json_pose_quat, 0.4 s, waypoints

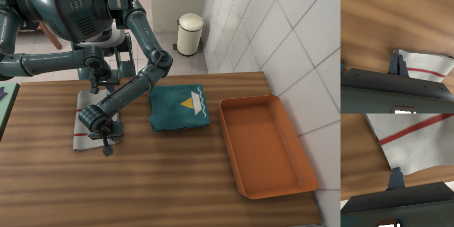R 333 133 23, 0 0 -100, 0 -100 0, 0. L 555 159 21, -1 0 -100, 5 -100 0, 3. Base. Camera 751 349 665, -41 6 -91, 7 100 3
{"right": {"position": [0.333, 0.133, 0.023], "rotation": [0.001, 1.000, -0.002, 0.002], "gripper": 0.000}, "left": {"position": [0.555, 0.159, 0.021], "rotation": [0.002, -1.000, -0.023, 0.005], "gripper": 0.003}, "base": [0.000, 0.000, 0.000]}

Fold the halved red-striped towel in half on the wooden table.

{"right": {"position": [0.332, 0.133, 0.021]}, "left": {"position": [0.555, 0.159, 0.019], "rotation": [0.001, -1.000, -0.022, 0.005], "gripper": 0.000}}
